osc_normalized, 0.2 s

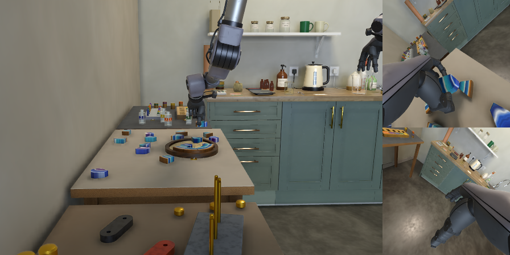R 344 -358 303, 0 0 -100, 100 0 0, 96, tips 15 -12 123, 26 105 124, 5 106 125, -16 106 122, -40 102 103. L 428 347 52, 0 0 -100, -99 15 0, 22, tips 15 -21 109, 23 -72 110, 5 -44 64, -12 -41 57, -27 -38 53. Base. Camera -1192 473 375, 98 -5 -20, -5 -100 0

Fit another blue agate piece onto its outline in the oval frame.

[0.000, 0.000, 0.000, 0.000, 0.000, 0.000, -1.00, 0.000, 0.000, 0.000, 0.000, 0.000, 0.000, 0.000, 0.000, 0.000, 0.000, 0.000, 0.000, 0.000, 0.000, 0.000, -0.246, 0.143, 0.001, 0.009, -0.003, -0.182, 0.85, 0.000, 0.000, 0.000, 0.000, 0.000, 0.000, 0.000, 0.000, 0.000, 0.000, 0.000, 0.000, 0.000, 0.000, 0.000, 0.000, 0.000, 0.000]
